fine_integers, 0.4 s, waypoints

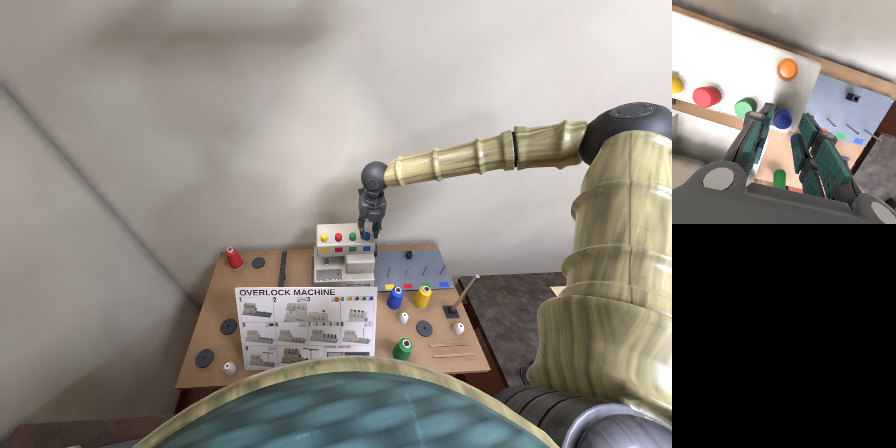R 689 -266 269, 0 0 -100, -16 -99 0, 34. Base. Head -13 46. Camera 130 -19 922, 68 -16 -72, -22 -97 0
68905,-26634,26903,31277,-2563,60,3420,0,0,0,-2259,8003

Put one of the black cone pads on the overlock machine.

61532,-30426,27480,31369,-1398,122,6969,4,1,2,-2251,8003
